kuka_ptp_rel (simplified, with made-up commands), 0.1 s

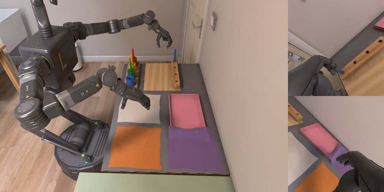R joints 99 61 -86 106 75 -66 33, 531 -262 212, 0 0 -100, 97 26 0, 96, tips 15 -12 123, 21 106 124, 4 106 125, -13 107 122, -28 104 102. L joints 74 51 -49 78 60 -76 18, 623 379 191, 0 0 -100, -100 0 0, 45, tips 15 -17 124, 23 -77 126, 6 -76 125, -10 -40 66, -22 -39 60. Torso joints 252. Base. Camera 696 -934 891, -13 73 -67, 99 14 -4

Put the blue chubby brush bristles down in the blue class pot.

L: PTP_REL {A1 1.68, A2 -2.78, A3 -0.12, A4 -6.47, A5 -0.25, A6 1.35, A7 -3.54}
L: GRIP(44.9)
